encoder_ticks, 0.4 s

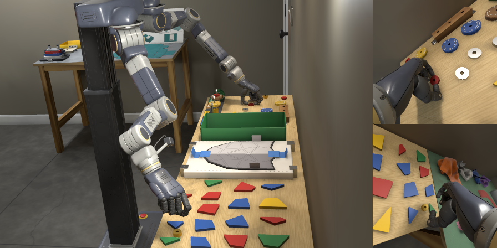R joints 55 45 43 58 2 -73 -58, 299 -718 73, 0 0 -100, 81 -58 0, 24, tips 16 20 106, 17 74 108, 6 44 74, -10 40 66, -22 39 60. L joints 62 78 -135 76 56 -8 45, 507 346 -3, -1 -9 -100, -100 10 0, 15, tips 16 -25 105, 18 -67 106, 6 -43 73, -10 -40 65, -21 -39 59. Torso joints 647. Base. Camera 537 -1763 775, -16 91 -38, 99 14 -8
2669,2558,2540,2712,2073,1218,1382,24,16,20,106,17,74,108,6,44,74,-10,40,66,-22,39,60,2757,2934,515,2908,2681,1954,2564,15,16,-25,105,18,-67,106,6,-43,73,-10,-40,65,-21,-39,59,647,0,0,2048

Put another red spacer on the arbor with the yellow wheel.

2669,2558,2540,2712,2073,1218,1382,24,16,19,107,17,74,108,6,44,74,-10,40,66,-21,39,60,2758,2934,516,2909,2681,1953,2564,15,17,-27,106,18,-67,107,6,-43,74,-10,-40,66,-21,-39,60,647,0,0,2048
